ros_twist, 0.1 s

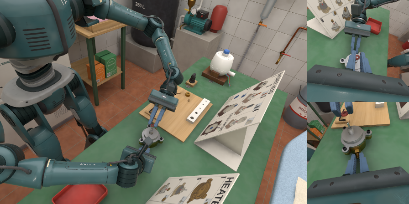R 495 -10 18, -10 79 -60, 99 13 0, 11. L 485 58 109, 3 -83 -56, -100 -4 1, 13. Base. Camera 640 -383 652, -26 68 -68, 88 46 12

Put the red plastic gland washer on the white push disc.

right_twist: {linear: {x: 0.000, y: 0.000, z: 0.000}, angular: {x: 0.00, y: 0.00, z: 0.00}}
right_gripper: {position: 0.000}
left_twist: {linear: {x: -0.002, y: -0.005, z: -0.010}, angular: {x: 0.00, y: 0.00, z: 0.00}}
left_gripper: {position: 0.009}
cmd_vel: {linear: {x: 0.000, y: 0.000}, angular: {z: 0.00}}
